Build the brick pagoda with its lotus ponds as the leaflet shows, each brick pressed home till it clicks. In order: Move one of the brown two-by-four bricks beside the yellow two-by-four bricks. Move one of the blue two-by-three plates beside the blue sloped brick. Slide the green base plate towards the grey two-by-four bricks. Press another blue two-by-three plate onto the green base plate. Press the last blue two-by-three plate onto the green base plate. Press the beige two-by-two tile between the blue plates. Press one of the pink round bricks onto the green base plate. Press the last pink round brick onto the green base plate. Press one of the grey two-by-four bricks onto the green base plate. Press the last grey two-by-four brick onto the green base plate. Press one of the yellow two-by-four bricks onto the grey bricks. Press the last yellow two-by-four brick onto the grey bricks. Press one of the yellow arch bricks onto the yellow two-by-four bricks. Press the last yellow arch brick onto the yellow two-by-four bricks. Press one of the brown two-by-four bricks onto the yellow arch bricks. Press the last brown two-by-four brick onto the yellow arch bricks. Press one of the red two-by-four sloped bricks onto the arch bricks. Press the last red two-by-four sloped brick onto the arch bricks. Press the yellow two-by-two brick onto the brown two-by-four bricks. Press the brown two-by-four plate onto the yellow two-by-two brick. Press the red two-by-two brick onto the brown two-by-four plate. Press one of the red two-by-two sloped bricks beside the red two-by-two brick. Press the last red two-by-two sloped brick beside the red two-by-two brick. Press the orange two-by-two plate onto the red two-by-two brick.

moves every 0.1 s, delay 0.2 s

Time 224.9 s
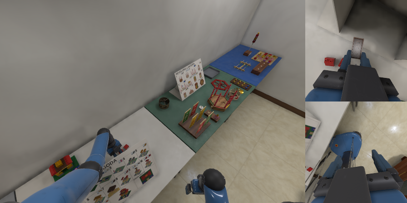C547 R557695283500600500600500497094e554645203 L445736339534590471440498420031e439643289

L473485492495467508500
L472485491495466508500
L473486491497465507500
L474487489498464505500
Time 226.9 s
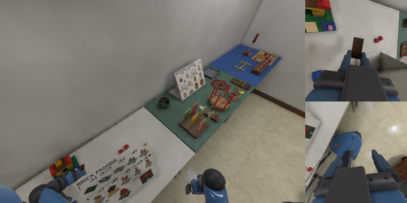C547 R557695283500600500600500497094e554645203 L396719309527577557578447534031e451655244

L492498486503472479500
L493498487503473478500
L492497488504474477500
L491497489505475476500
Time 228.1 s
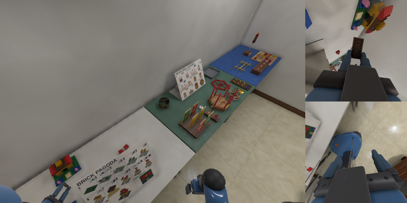C547 R557695283500600500600500497094e554645203 L380715294505541591436431534031e449655245

L480494497509485470500
L479494497510487470500
L480495497510489473500
L483496498509491476500
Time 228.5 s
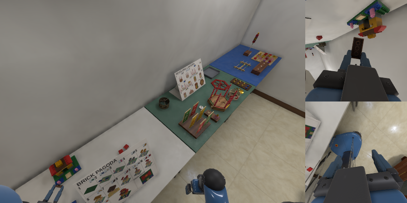C547 R557695283500600500600500497094e554645203 L371713292498527596406466507031e441655244

L488497498506494483500
L493498499504497490500
L497499500502498495500
hold
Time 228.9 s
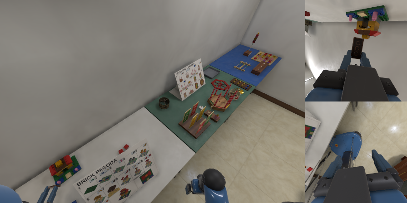C547 R557695283500600500600500497094e554645203 L365711291494517598400497494031e432654243

hold
hold
R500505500e500505500 L500505500e499505500
R500513500e500513500 L500513500e499513500
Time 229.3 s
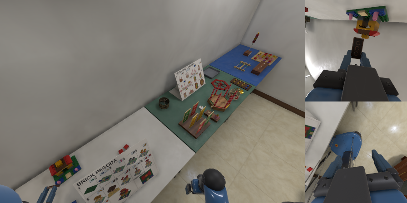C547 R557695283500600500600500497094e554645203 L364711291493516598400500493031e431653243

R500520500e500519500 L500519500e498519500
R500524500e500520500 L500524500e496519499
R500523500e500520499 L500524500e495519499
R500520500e500520500 L500521499e498519500
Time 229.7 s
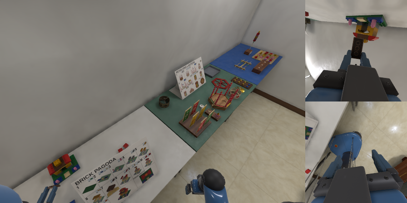C547 R557696283500600500600500497094e554644203 L364712291493516598400500493031e431652243

R500519500e500520500 L501519499e500520500
R500516500e500520500 L501516500e503520501
R500509500e500517501 L500509501e506518501
L500502500
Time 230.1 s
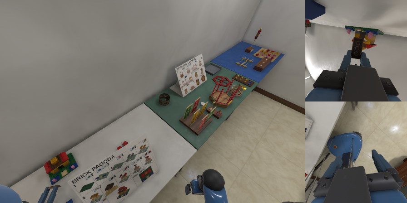C547 R557696283500600500600500497094e554644203 L364713291493516598400500493031e430652242

hold
hold
hold
L500501500
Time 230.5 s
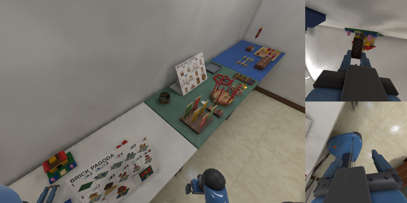C547 R557695283500600500600500497094e554645203 L364711291493516598400500493031e432653243

L500507501
L499513501
L499513500
L499511500
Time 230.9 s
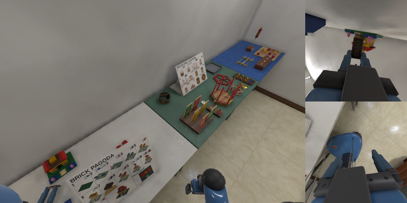C547 R557695283500600500600500497094e554645203 L364713291493516599400500493031e430653243

L500508500
L500505500500501500500
hold
hold
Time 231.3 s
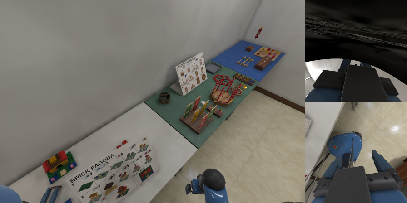C547 R557695283500600500600500497094e554645203 L364718291493516599400500493031e425652242

hold
L500500500500500500514
hold
hold
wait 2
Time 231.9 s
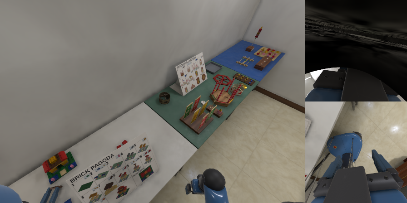C547 R557695283500600500600500497094e554645203 L364718291494516599400500494031e423651242

hold
L500496500
L501488500
L501485500495500499500
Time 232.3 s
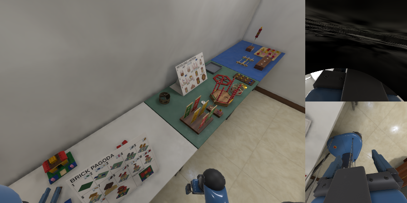C547 R557695283500600500600500497094e554645203 L364718291494516599400500494045e423651242

L501488500487500499500
L501493500481500499500
L501500500477500498500
L500505499474500498500
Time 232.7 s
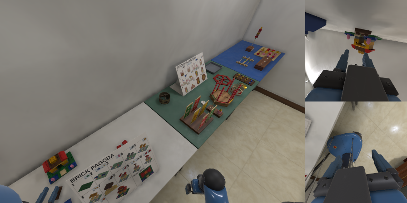C547 R557695283500600500600500497094e554645203 L364713291494525597400500494045e434654243

L499508498473500498500
L499509497473500498500
L500509496473500499500
L501510496473500499500
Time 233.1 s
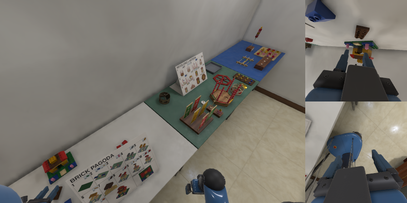C547 R557695283500600500600500497094e554645203 L364715291495560580400501494045e443655245

L501510495473500498500
L500509495473500498500
L500509495473500498500
L500508495475500498500
